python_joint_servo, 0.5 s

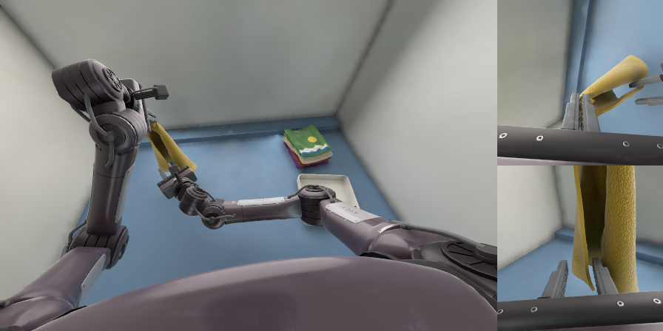R joints 42 4 -91 84 36 -37 39, 525 230 188, 81 54 -22, 56 -83 1, 34. L joints 37 19 -22 120 40 -116 78, 563 204 384, 63 0 -78, -78 -3 -63, 3. Torso joints 786. Base. Camera 129 -10 688, 59 -10 -80, -16 -99 0
right.servo_j([0.741, 0.061, -1.585, 1.470, 0.624, -0.654, 0.683])
right.gripper.move(0.034)
left.servo_j([0.642, 0.330, -0.378, 2.089, 0.704, -2.020, 1.358])
left.gripper.move(0.003)
torso.move(0.786)
base.move(0.000, 0.000, 0.000)

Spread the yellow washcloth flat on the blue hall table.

right.servo_j([0.735, 0.055, -1.586, 1.449, 0.622, -0.638, 0.689])
left.gripper.move(0.004)
